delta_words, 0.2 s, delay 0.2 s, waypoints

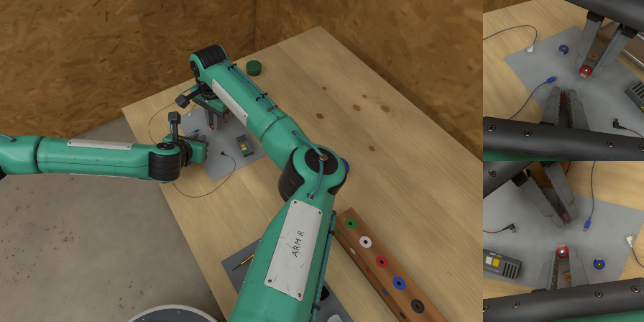R -97 690 546, -5 100 -8, -80 0 60, 16. L -140 708 505, 23 61 76, 96 0 -29, 11. Camera 725, -2 86 52, 100 2 0

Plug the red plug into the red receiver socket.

R right 0 close 16 L left 1 tipaway 0 close 11
